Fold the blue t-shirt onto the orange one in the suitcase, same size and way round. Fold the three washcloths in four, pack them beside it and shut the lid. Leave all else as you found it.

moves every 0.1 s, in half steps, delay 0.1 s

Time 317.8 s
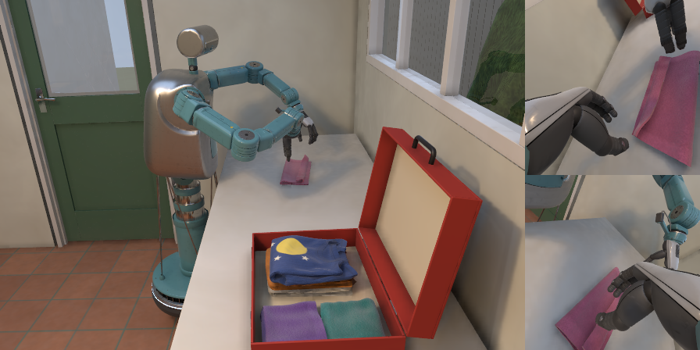C522 R520659689500600500501500600044t516517624i521576625m504576625e478619610 L544659741500600500425500566044t515483624i521424625m504424626e485589813

R503502497500526500500 L497502497500492500500t500499500
R502502496500528500500 L497502497500490500500
R502502496500530500500e489494483 L497504497500490500500m500501500
R502502496502532499500 L499506498500490500500i500501500
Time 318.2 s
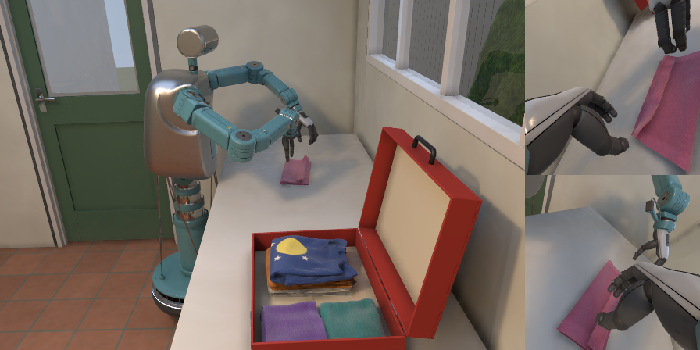C522 R520660688499600500522500598043t516518624i521576625m504576625e476619607 L543660741500600500421500561043t515482624i521424625m504425626e485589812

R503502497500532497500 L500506497500490500500i500499500
R503504495500534500500 L499506496500488500500t500499500i500501500
R503504495500534500500 L499506496500488500500i500499500
R503504495500536500500i500499500m500499500 L500508497500488500500i500501500
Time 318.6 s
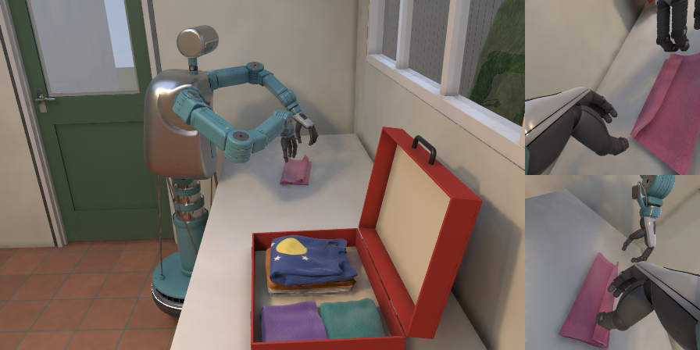C522 R521660688500600500542500591043t516518624i521576625m504576625e474618605 L543661740500600500417500555042t515482624i521424625m504425625e485590812

R505504496500536500500 L499510498500488500500i500499500
R506506495500536500500 L497510497500488500500t500499500i500502500
R503506495500538500500 L499510496500488500500m500501500
R503506495500538500500 L499512496500488500500t501496500m500502500
